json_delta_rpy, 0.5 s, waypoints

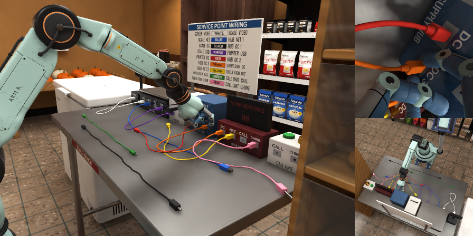R 674 -36 847, 64 -2 -77, 77 -2 64, 31, tips 0 29 102, 19 9 145, -19 9 145. Base. Camera 31 -738 1153, 57 77 -28, 81 -59 1

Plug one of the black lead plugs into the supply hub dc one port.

{"arm": {"position": {"x": -14.1, "y": -1.3, "z": 7.4}, "rotation": {"roll": 0.0, "pitch": 0.0, "yaw": -0.9}, "thumb": {"thumb_x": 0.0, "thumb_y": -0.1, "thumb_z": 0.4}, "index": {"index_x": -0.7, "index_y": 4.2, "index_z": 3.3}, "middle": {"middle_x": 0.8, "middle_y": 0.7, "middle_z": 0.9}}, "base": {"forward": 0.0, "left": 0.1, "turn_left": 0.0}}
